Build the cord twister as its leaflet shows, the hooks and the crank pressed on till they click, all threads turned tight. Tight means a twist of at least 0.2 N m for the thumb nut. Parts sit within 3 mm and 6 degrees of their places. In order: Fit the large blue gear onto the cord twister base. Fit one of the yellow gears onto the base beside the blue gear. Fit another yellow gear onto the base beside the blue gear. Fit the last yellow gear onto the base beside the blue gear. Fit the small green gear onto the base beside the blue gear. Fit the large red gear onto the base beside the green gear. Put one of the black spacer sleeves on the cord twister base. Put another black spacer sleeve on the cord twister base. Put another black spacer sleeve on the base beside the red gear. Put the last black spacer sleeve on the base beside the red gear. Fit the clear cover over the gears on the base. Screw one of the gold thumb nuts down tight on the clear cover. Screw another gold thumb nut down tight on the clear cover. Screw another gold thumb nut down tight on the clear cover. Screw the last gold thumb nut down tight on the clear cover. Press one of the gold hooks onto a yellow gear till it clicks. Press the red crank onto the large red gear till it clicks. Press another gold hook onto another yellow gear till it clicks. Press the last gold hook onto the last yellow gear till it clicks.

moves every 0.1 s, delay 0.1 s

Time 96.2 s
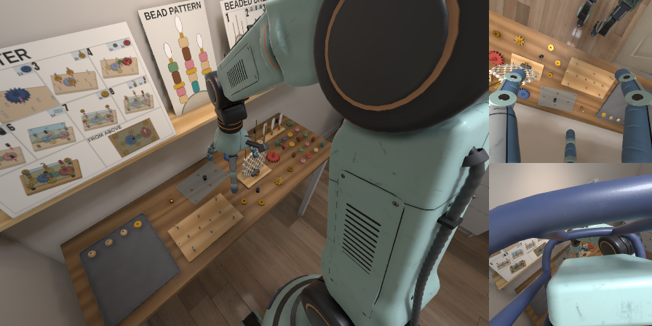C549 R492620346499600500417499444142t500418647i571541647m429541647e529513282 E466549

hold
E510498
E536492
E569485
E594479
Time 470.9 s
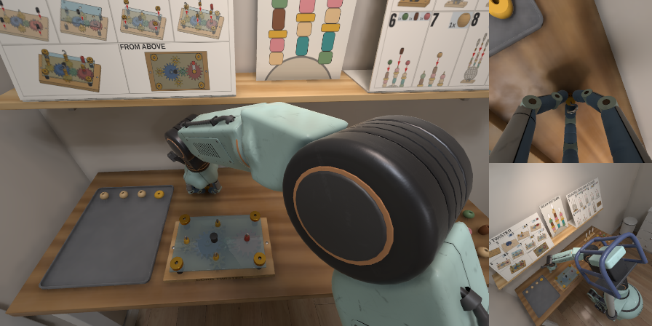C542 R472623354498595532584484552010t500487646i511506647m488507646e526533273 E497542

R500496499505500501500
R500498500
hold
hold
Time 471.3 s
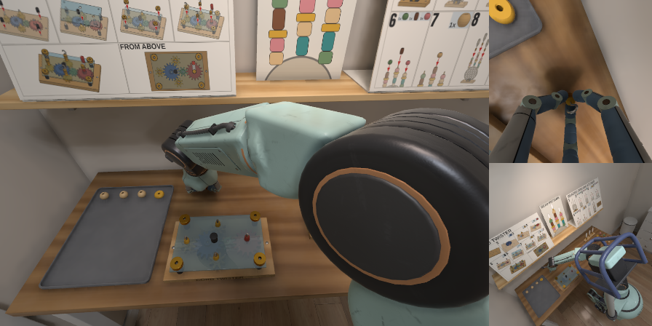C542 R472621354498592540584480550010t500487646i511506647m488507646e527530270 E497542

hold
R502496494499500500500
R505492487498501500500
R508486478495502500500
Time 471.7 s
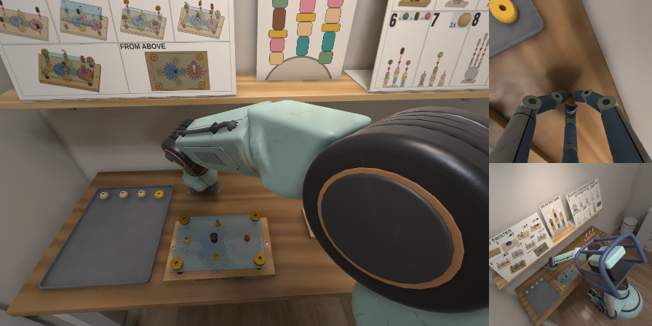C542 R473620352498592539584481550010t500487646i511506647m488507646e528530269 E497542

R511481469492502500500i490495495m509494495
R514476461490502500500
R516474456489503500500t500509496i488493494m511492494
R517476454489503500500t500510495i487492492m512492492
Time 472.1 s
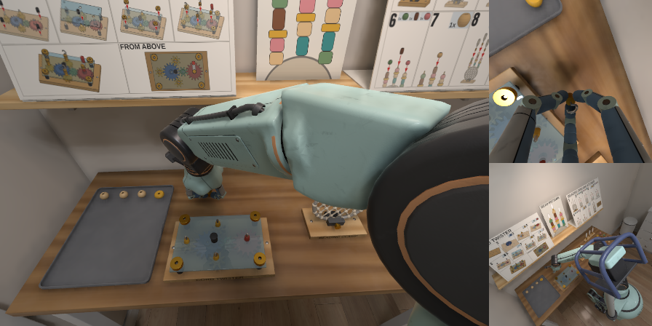C542 R478611338498596529586486550010t500487646i511507647m488506646e534524262 E497542

R515482457489503500500t500511495i486492492m513492492
R511493467491503499500
R507504479494502499500
R504507489
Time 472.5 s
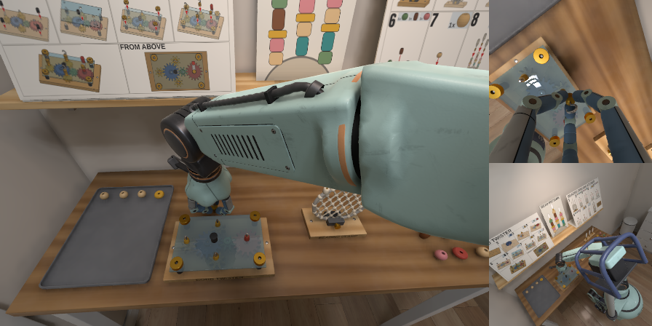C542 R484607320500599516588493547010t500487646i510506646m488506646e542518252 E497542

R501505496t500508496i491495495m509495495
R500503499499500500500
hold
hold
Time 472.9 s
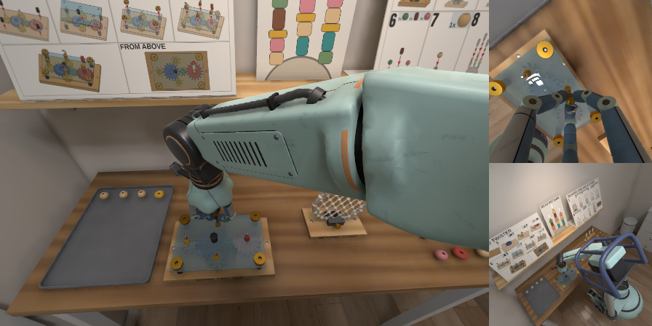C542 R484608319500599515588493547010t500487646i511506646m488506646e542518252 E497542

R500504500497500501500
R500508500496500501500
R500510500497500501500
R500509499
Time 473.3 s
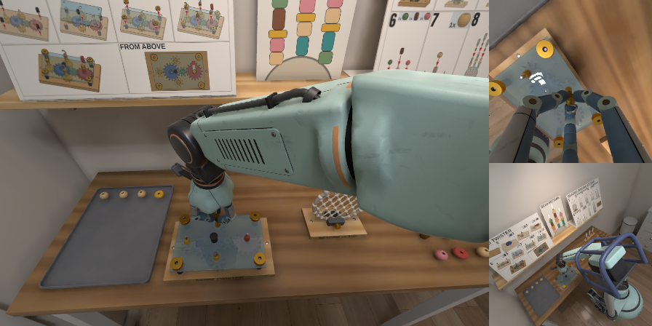C542 R484610319499599511588496548010t500487646i511506646m488506646e542518253 E497542

R500507499
R500505500
hold
R500502500i490494494m510494494
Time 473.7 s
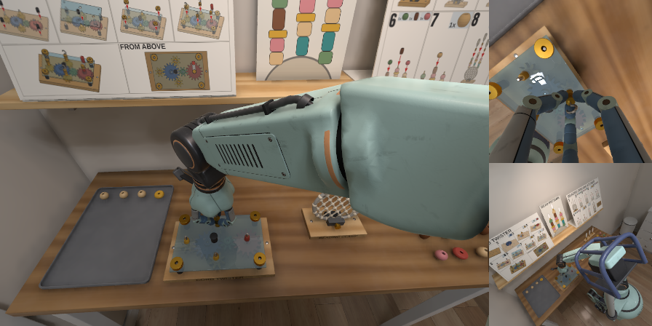C542 R484613319498599511588497548010t500487646i511506646m488506646e541519254 E497542

Rt500509496i489493494m511493494
Rt500510495i488492493m512492493
Rt500511495i487492493m513492493
hold
Rt500513493i484490490m516490490
R500502500t500521487i475485481m525485481
R500503501t500525484i470482476m530483476
R501504501
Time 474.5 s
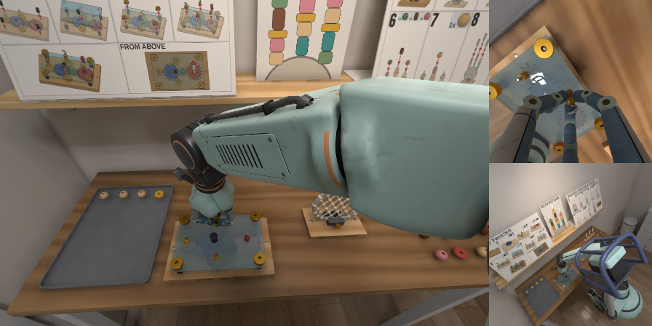C542 R484613319498599511588497547009t500488646i510506646m488506646e541519254 E497542

R501504500
R500506500m530483476
R500508500
R500509500
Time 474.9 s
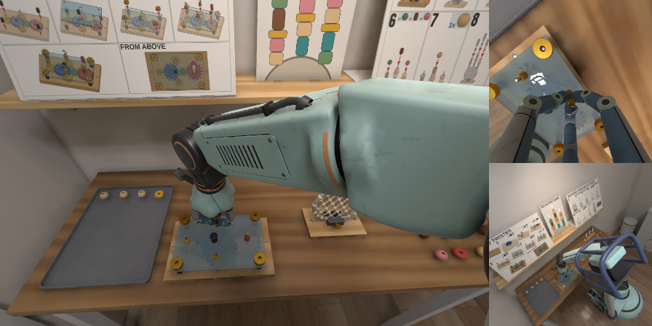C542 R484614320498599511588497547008t500489646i510505645m489506645e541519255 E497542

R500510500
hold
Ri470484475m529483477
R501509500
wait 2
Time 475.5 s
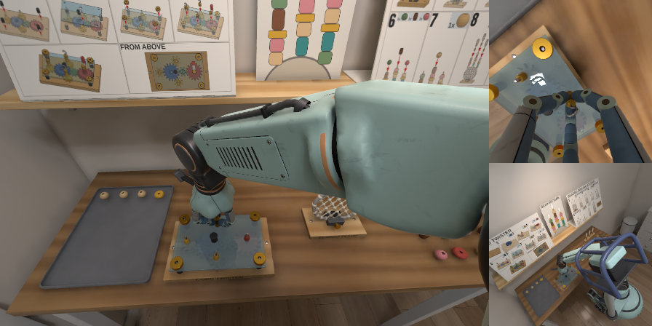C542 R484614320498599511588497547007t500489645i510505645m490507645e540519255 E497542

R500506500t500521487i473485479m526485481
R500502500t500519489i475487482m524486483
R500499501t500518490i476487483m522487485
R501497500t500517491i477488485m521487486
R500496500t500517491i478488485m521488486
R500497500t500516491i479489486m520488487
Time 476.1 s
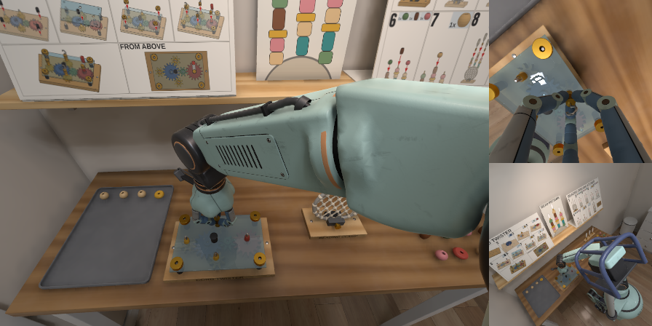C542 R484614319498599510588497547008t500488646i510505646m489507645e541519255 E497542

hold
Rm520489487
Ri480489486
hold
Rt500512494i484491491m515491491
Rt500504498i494497497m505497497
R500497500t500499500i501501500m499501500
Rt500497500i502501500m498502500
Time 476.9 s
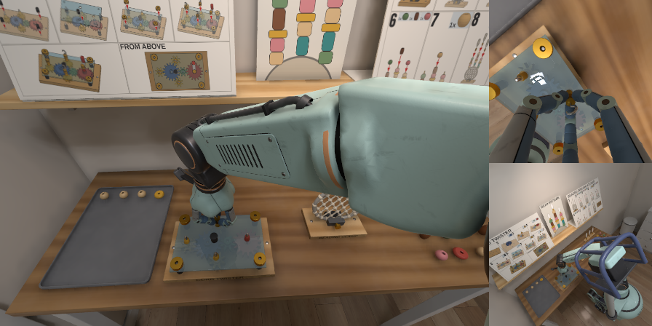C542 R484613319498599511588497547009t500488646i511505646m488507646e541519255 E497542

Rt500496499i504502499m496502499
R500500500t500491500i508505500m493504500
Rt500493500
Ri505504501m497502501
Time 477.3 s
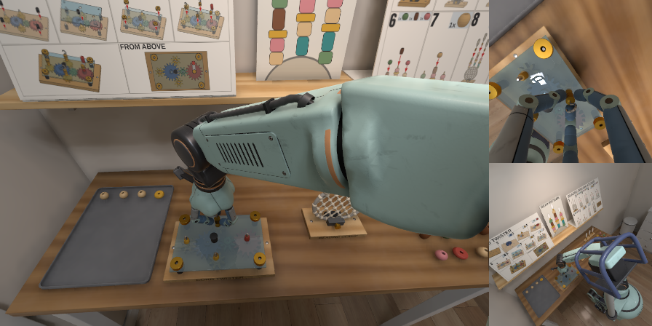C542 R484612319498599511588497548019t500482646i515508646m484509646e541519254 E497542

hold
hold
R500498500
R500492500
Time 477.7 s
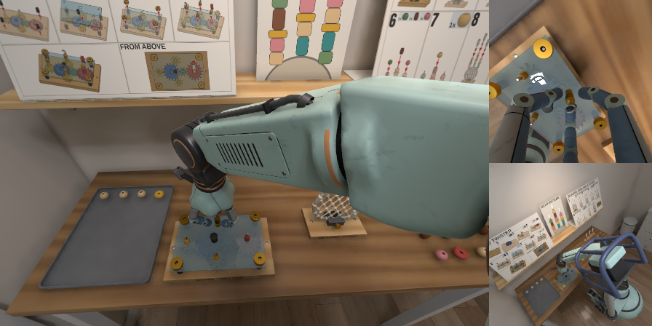C542 R484612319498599511588497547029t500478646i520511647m481511647e541519254 E497542

R500486500
R500481500
R502478500500499499500
R509477498500496499500
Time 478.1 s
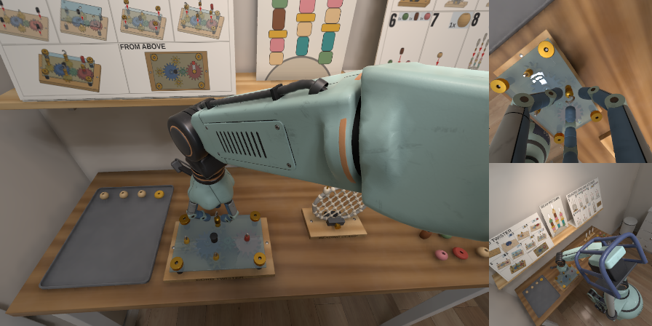C542 R484606319498599511588497548029t500478646i520511647m481511647e542518253 E497542

R520479494500492499500
R537486490500485498500
R551493487500479497500
R557500486500477497500
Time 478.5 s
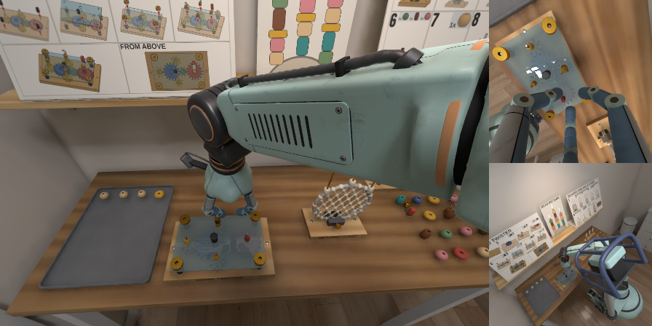C542 R496598316498599511578495562029t500478646i520511647m481511647e549515246 E497542

R561503486500475496500
R561505487499475495500
R562507487499475495500
R561508488499475496500
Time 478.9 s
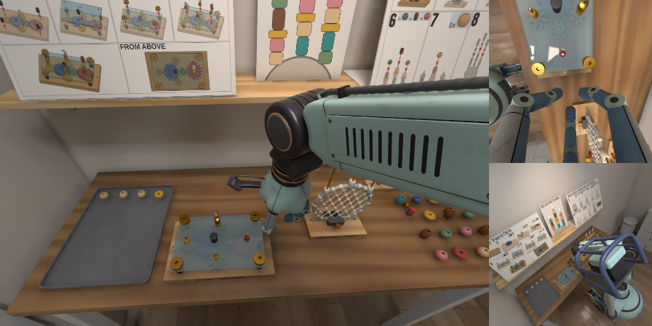C542 R522600310499599510550492586029t500478646i520511647m481511647e558512231 E497542

R561509490499475496500
R560509493499476496500
R559509496499476496500
R559509499499476495500
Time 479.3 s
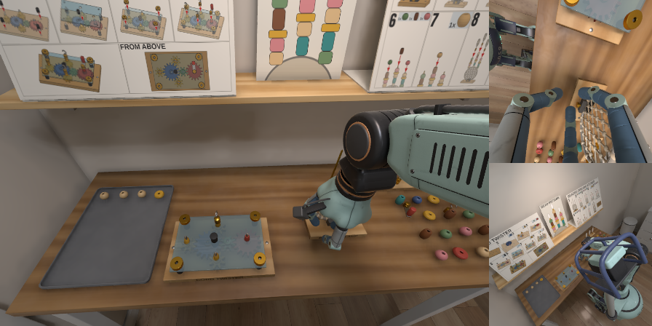C542 R551604306499600510510491599029t500478646i520511647m481511647e553511220 E497542

R558510502499476495500
R557510507499476496500
R556510512498477497500
R555510518498477497500
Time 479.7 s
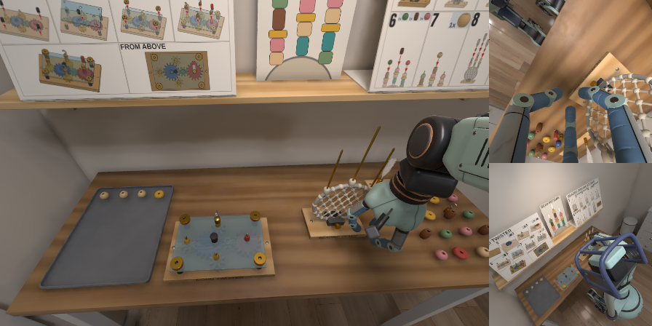C542 R573607308499600509478491597029t500478646i520511647m481511647e549511225 E497542

R553510523498477497500
R549511526498478497500
R545510529499480497500
R544510533499481498500
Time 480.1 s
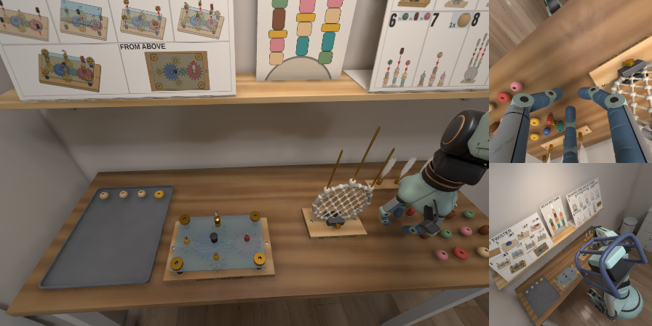C542 R597612320500600506444495583029t500478646i520511647m481511647e556515248 E497542

R544511536499481498500
R541512536499482499500
R534510531499485499500
R526508525500488499500
